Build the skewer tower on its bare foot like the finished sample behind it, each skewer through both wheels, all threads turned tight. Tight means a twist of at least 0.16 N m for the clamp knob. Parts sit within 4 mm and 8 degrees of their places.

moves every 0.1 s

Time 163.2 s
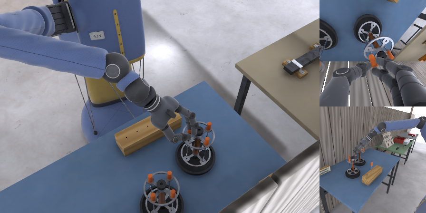C553 R522742402563577490553466578003t500486676i515516679m485507677e360660439

R500501503
R500500503498500500500
R501500502
hold
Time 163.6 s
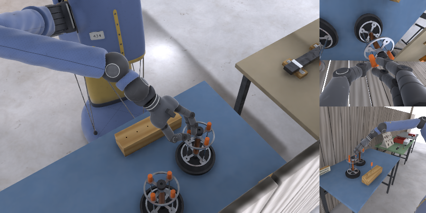C553 R522743402564576488553468579003t500486676i515516679m485507677e360660440

hold
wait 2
R501499502
R501501502
R501503502
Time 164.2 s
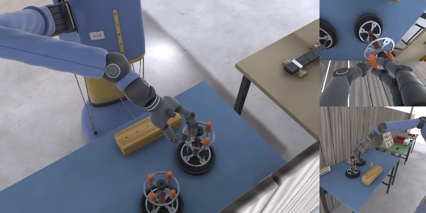C553 R522743402564576488553468579003t500486676i515516679m485507677e360660439

R500504501
R500504501
R500504501
R501504502
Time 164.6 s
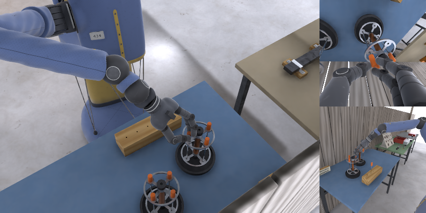C553 R522746402564576488553468579003t500486676i515516679m485507677e360662439

R501504502
R501503501
R500503501e500502499
R500504501e500502499
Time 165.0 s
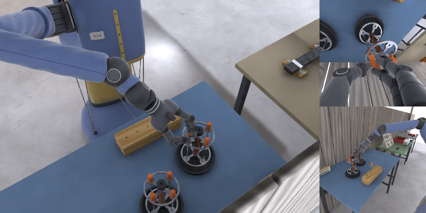C553 R522748402564576488553468578003t500486676i515516679m485507677e360662438

R501504502
R501503502
R501501501
R500500501
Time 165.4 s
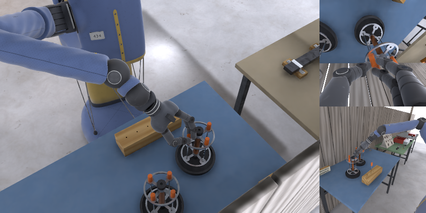C553 R522749402564576488553468578003t500486676i515516679m485507677e360663438

hold
hold
hold
Rt500503499i500493498
Rt500501500i500498499
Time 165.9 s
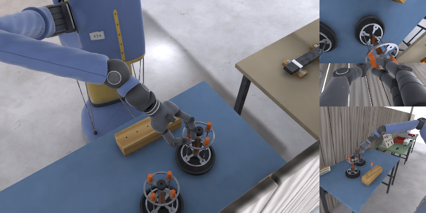C553 R522750402564576488553468578003t500486677i515516679m485507677e360663438

Rt500499500i500501500m500501500
Rt500498500i500502500m500503500
Rt500496500i500503500m500504500
Rt500496500i500504500m500505500
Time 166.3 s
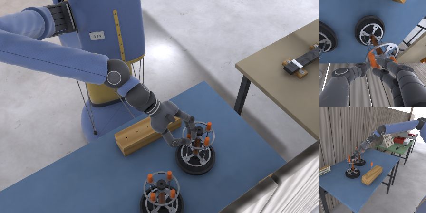C553 R522750402564576488553468578008t500484677i515518679m485510676e360663438

Rt500496500m500508501
Ri500500499m500507501
Rm500506501
hold
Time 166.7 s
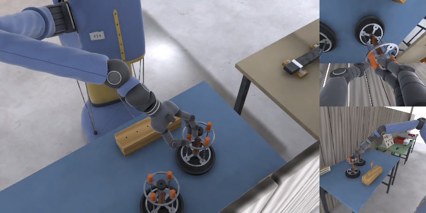C553 R522750402564576488553468578016t500480677i515520678m485517677e360663438

R500497502t500498500i500501500m500504501
R498488506
R495479511
R488478519500502500500m500501500e486488509
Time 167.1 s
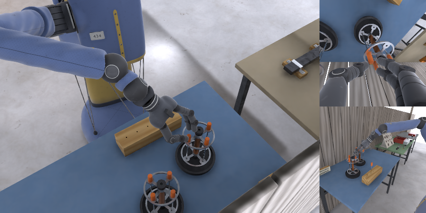C553 R520744405564576488553468578020t500478677i515521678m485521678e358661439

R482483527500504500500e481487512
R477488536499506501500e478487513
R473494542499508501500t500499500i500501500m500501500e477487514
R470497544499508501500e477486516
